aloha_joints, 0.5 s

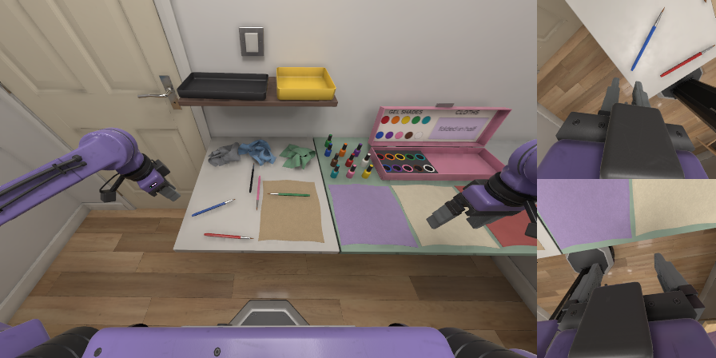R joints 110 106 89 122 -32 -139 70, 334 -469 175, 0 0 -100, 0 -100 0, 94. L joints 115 79 72 121 -52 -97 22, 451 298 139, 15 -16 -98, -74 -67 -1, 26. Torso joints 658. Base. Head 0 50. Camera 127 0 589, 64 0 -77, 0 -100 0
[2.012, 1.387, 1.252, 2.106, -0.911, -1.690, 0.387, 0.28, 1.912, 1.849, 1.561, 2.129, -0.558, -2.418, 1.216, 1.00, 0.658, 0.000, 0.000, 0.000, -0.001, 0.872]

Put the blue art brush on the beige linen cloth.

[1.861, 1.006, 1.178, 1.969, -1.022, -1.570, 0.347, 0.25, 1.911, 1.847, 1.565, 2.127, -0.551, -2.423, 1.220, 1.00, 0.656, 0.000, 0.000, 0.000, -0.002, 0.871]
